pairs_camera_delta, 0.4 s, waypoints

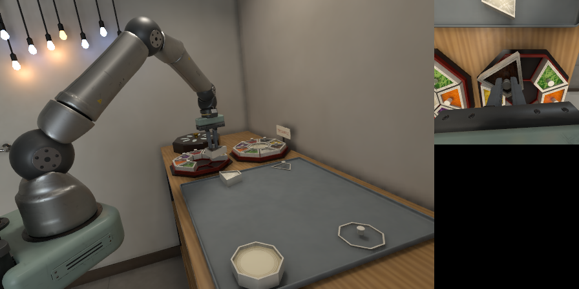R -17 1 1044, 12 96 26, -93 20 -32, 14. Camera 1208, -12 -96 -26

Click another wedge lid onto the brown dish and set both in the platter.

position x=+7 y=+19 z=+36 rotation rx=-1.5 ry=-12.0 rz=-3.3 grip=-14
